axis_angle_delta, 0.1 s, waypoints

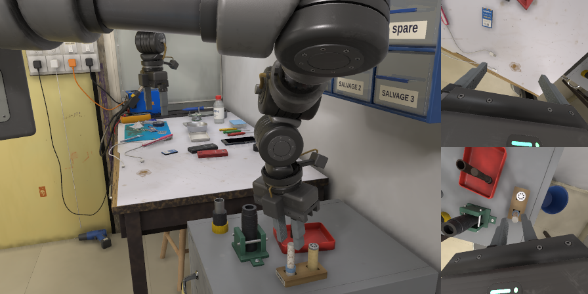R 511 -304 90, 21 4 -98, 17 -99 0, 28. L 541 344 238, 0 0 -100, 0 -100 0, 110. Base. Camera 72 -749 460, 52 80 -29, 83 -55 -3

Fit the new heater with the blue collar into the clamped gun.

right position: 0.0 0.0 -2.2; rotation: 0.00 -0.08 1.00 0.9
left position: 0.0 0.0 0.0
base: 0.0 0.0 0.0
